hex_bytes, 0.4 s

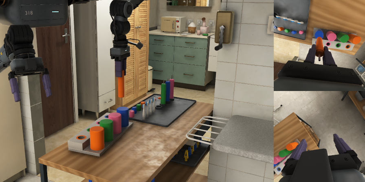R -338 325 1016, 24 89 -38, -80 -3 -60, 94. L -70 351 1431, 0 100 0, -41 0 -91, 27. Camera 619, 0 29 96, 100 -1 0

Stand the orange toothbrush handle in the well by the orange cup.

800800800800800800000704C7C8B57F97FC7CBFE7
